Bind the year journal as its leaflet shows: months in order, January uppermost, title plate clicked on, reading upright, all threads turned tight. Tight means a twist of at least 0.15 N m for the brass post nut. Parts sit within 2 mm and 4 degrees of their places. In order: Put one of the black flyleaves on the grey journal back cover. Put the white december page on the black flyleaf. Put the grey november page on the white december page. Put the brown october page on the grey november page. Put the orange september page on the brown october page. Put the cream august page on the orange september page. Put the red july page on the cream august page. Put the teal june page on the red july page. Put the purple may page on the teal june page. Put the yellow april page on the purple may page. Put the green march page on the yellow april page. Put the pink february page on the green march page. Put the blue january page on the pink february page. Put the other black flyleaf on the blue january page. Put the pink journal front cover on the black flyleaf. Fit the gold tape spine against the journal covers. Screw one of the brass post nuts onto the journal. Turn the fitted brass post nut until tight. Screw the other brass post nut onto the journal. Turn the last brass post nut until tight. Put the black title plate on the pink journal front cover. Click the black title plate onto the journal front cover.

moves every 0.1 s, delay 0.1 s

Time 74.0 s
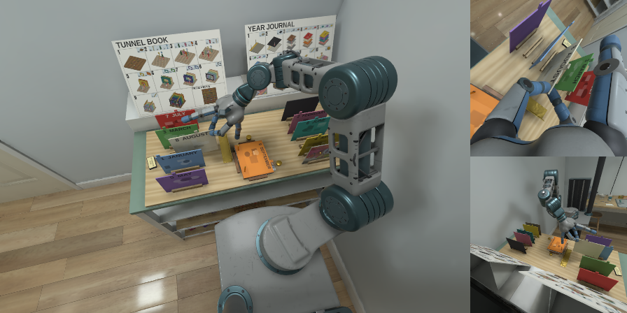C557 R486634369437577487480501598000t500492656i613500647m500508657r387500647e560557327 E490558

R547497509485509511500i493500504r507500505
R534500505482512510500i494500504r507500504
R523501502481513509500i494500504r507500504
R514502501480514508500i494500504r507500504
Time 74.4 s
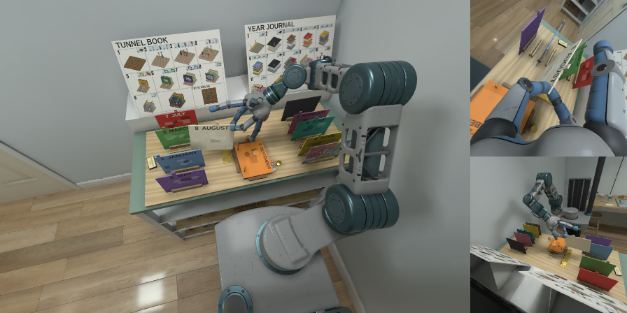C557 R502633371424563482495522597000t500492656i606500652m500508657r395500652e571561332 E490558

R511502500480514508500i497500502r507500503
R509502498480514508500i500500499
R510503496481514508500
R511504494481514508500
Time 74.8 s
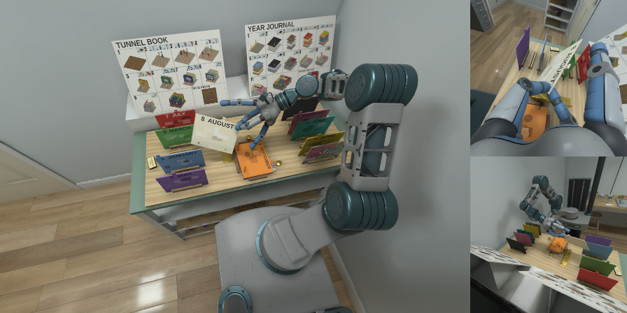C557 R506633370414548483511549586000t500492656i603500653m500508657r402500655e577564335 E490558

R514505493482515508500i496500502r501500501
R517506490482516507500i493500503
R520507487483516507500e521507489
R523509484483517507500e524510484
